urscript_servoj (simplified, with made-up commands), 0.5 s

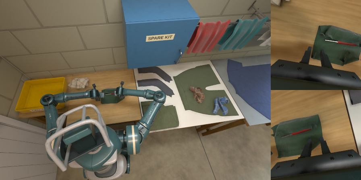R joints 99 41 -104 116 -107 75 -102, 467 -140 67, 35 0 -94, 1 -100 0, 28. L joints 93 26 -96 110 71 -84 87, 458 54 67, 34 1 -94, 1 -100 -1, 30. Torso joints 324. Base. Camera -56 -201 1080, 49 -6 -87, -9 -100 2
right: servoj([1.7364, 0.7177, -1.8198, 2.0257, -1.8691, 1.3030, -1.7838])
right: rq_move(191)
left: servoj([1.6159, 0.4544, -1.6728, 1.9270, 1.2309, -1.4640, 1.5179])
left: rq_move(185)
set_torso([0.324])
set_base([0.000, 0.000, 0.0000])

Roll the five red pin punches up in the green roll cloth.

right: servoj([1.7758, 0.6981, -1.7945, 1.9843, -1.6731, 1.3537, -1.8511])
right: rq_move(187)
left: servoj([1.6309, 0.4663, -1.6203, 1.9101, 1.4042, -1.5148, 1.4641])
set_torso([0.322])
